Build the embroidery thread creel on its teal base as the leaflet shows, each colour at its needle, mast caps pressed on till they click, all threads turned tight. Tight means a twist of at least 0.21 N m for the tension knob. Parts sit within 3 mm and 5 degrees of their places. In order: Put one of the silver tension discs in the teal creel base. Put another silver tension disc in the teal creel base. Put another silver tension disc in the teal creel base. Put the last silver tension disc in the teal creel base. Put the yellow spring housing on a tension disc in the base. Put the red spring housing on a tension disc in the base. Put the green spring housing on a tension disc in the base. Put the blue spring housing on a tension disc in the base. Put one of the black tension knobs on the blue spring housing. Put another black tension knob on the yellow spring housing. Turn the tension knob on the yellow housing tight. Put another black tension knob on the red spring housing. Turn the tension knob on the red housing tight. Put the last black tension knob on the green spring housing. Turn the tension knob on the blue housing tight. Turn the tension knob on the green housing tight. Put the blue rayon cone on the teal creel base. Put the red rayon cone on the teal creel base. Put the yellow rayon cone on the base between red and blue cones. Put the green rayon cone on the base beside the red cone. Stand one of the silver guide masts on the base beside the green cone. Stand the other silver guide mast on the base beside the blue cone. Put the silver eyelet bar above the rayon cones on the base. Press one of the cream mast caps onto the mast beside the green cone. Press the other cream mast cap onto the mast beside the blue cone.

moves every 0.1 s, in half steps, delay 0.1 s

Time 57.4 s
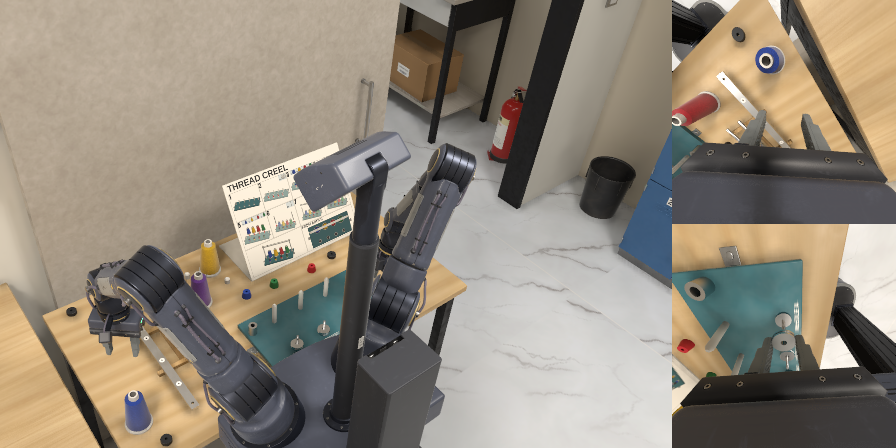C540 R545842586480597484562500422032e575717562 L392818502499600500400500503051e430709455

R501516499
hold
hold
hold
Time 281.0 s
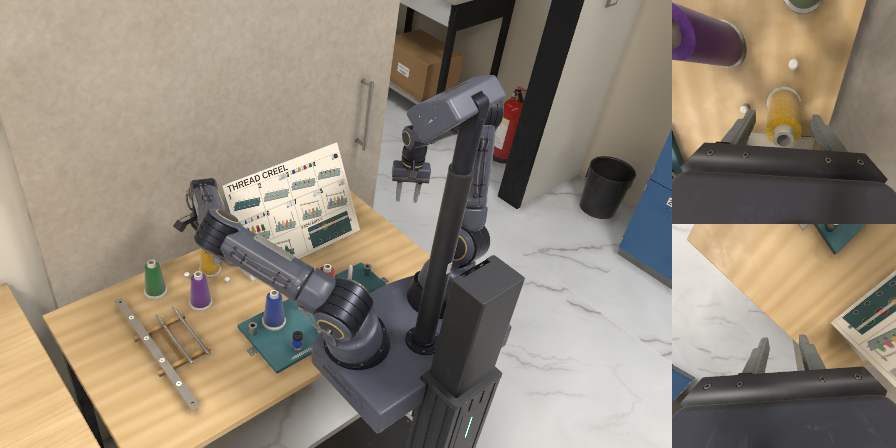C540 R571818662500600499400500502043e598707611 L423844617500600500438500578073e445760546

hold
hold
hold
L501484499
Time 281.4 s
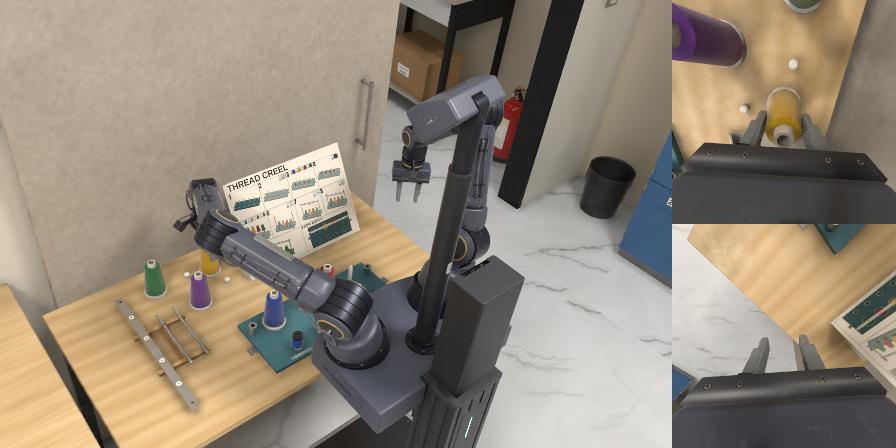C540 R571818662500600499400500502043e598707611 L423844617500600500438500578049e445760546

L501460499
L501430499e506474491
L501406499
L501394496
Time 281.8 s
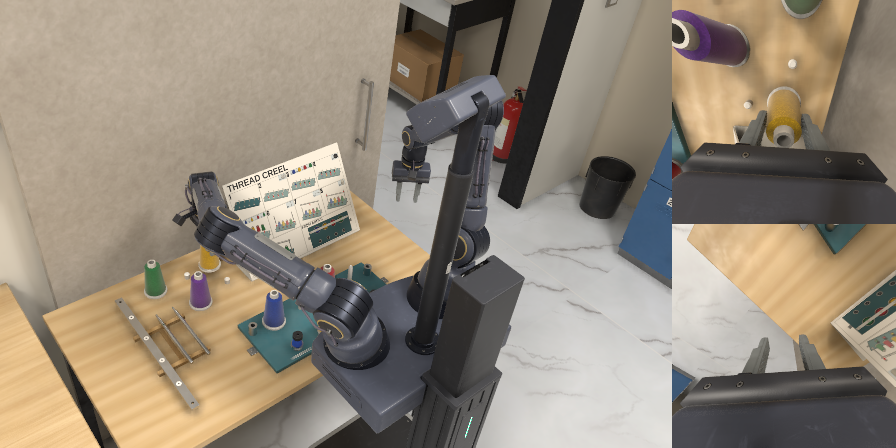C540 R571818662500600499400500502043e598707611 L423837617500600500438500578049e445757545

L503388497
L513392493
L530398484
L551410471e518448465
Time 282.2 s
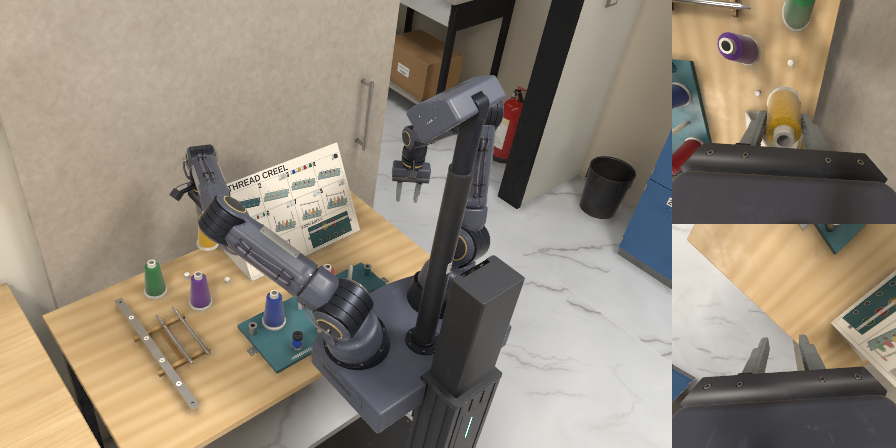C540 R571819662500600499400500502043e598707611 L424814617500600500438500578049e449746543

L571430463
L580448456
L590460451
L593474449
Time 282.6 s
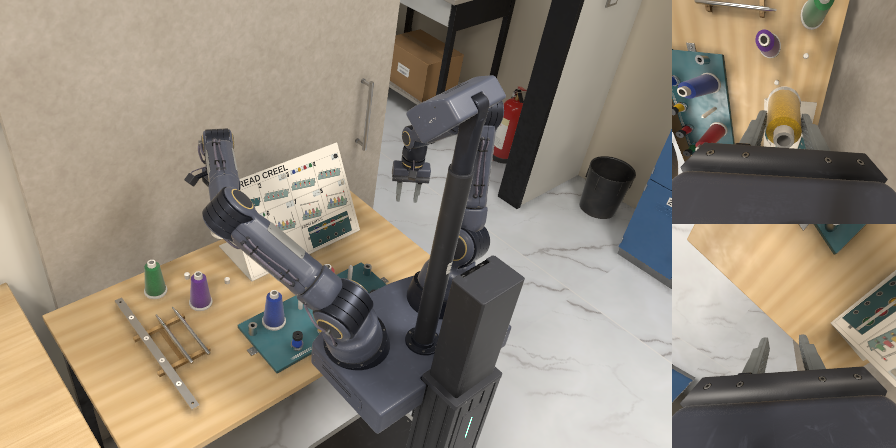C540 R571818662500600499400500502043e598707611 L438798610499600500438500578049e454734533

L596484449
L597492447e529462453
L600500447e529466456
L600508447
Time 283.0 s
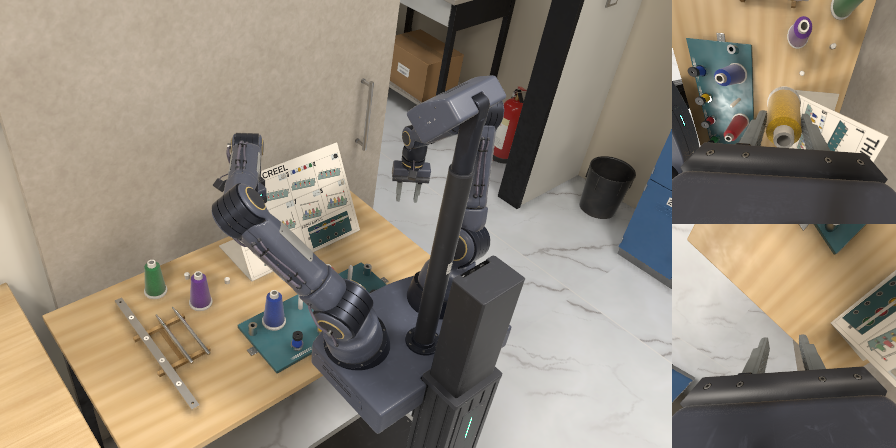C540 R571818662500600499400500502043e598707611 L458794599499600500438500578049e461723522

L597516447
L595526450
L590538451
L578554459
